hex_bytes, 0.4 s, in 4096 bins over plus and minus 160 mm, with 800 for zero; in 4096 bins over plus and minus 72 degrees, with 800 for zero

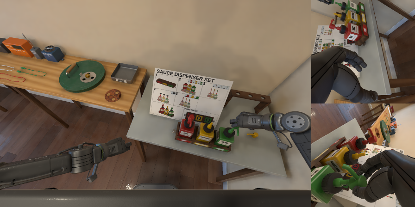R 366 549 264, 9 94 34, -97 0 25, 18, tips 13 23 104, 21 53 105, 5 54 105, -8 36 47, -18 35 43. L -160 617 186, -11 91 41, -97 0 -26, 50, tips 12 -8 105, 20 -70 105, 5 -71 105, -8 -34 55, -18 -33 50. Base. Head 0 55. Camera 769, 0 82 57, 100 0 0

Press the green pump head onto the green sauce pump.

809809817809813838F588008008008008008008008008008008008008008008007FD7FF80380080080060C800800800800800800800800800800800800800800800800800800800800
